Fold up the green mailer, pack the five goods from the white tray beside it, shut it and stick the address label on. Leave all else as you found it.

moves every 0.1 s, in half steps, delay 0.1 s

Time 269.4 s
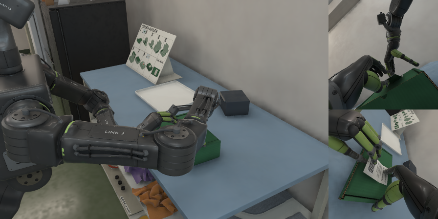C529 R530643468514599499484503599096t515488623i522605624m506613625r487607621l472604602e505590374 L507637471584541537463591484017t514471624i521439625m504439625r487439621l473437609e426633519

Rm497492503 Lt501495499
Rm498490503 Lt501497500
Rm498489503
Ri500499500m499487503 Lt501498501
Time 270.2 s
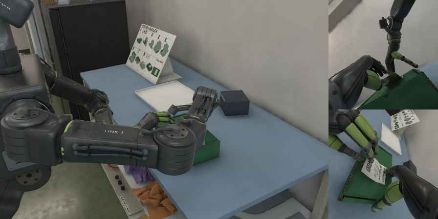C529 R529644468514599499484503599096t515488623i521606624m503614624r487607621l472604602e505590374 L505636470584541536463591484011t515465624i521439625m504439625r487438622l473437609e426633519

Rm501480503 Lt500501500
Rm501480503 Lt500502500
Rm502480503
Rm502480503
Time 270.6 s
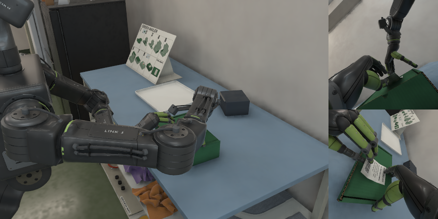C529 R529644468514599499484503599096t515488623i521605624m502611624r487607621l472604602e505590375 L505637470584541536463591484012t515467624i521439625m504439625r487438622l473437609e426633519

Rm502479503
hold
Ri500498500m502479503 Lt501500500
Ri500497501
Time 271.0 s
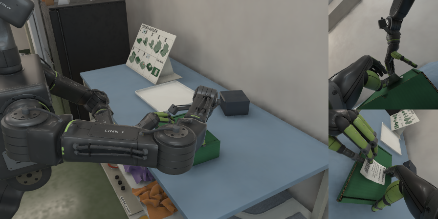C529 R529643469514599499485503599096t515488623i521605624m503608624r487607621l472604602e505590375 L505637470584541536463591484013t515467624i521439625m504439625r487438622l473437609e426633519

Ri500495501m502479503
Ri499495502m502479504
Ri499493502 L498498499
Ri499493502 L493498497
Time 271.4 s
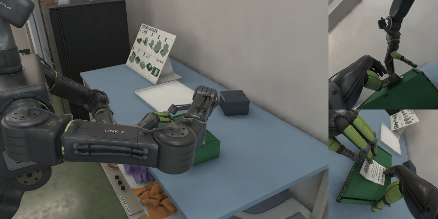C529 R529643469514599499485503599096t515488623i521602625m504607625r487607621l472604602e505590375 L505637470584541536463591483013t516467624i521439625m504439625r487438622l473437609e426633519

Ri500494501m502480503 L492498494
L494498495t499500500
Ri500494501m502480502
Ri500492502
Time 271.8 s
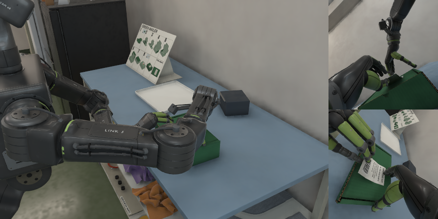C529 R529643469514599499485503599096t515488623i520600625m504606626r487607621l472604602e505590375 L504636470584541536463591483013t515467624i521439625m504439625r487438622l473437609e426634519

Ri500491502
hold
Ri500493502m502483502
Ri500493502
Rm501485501
hold
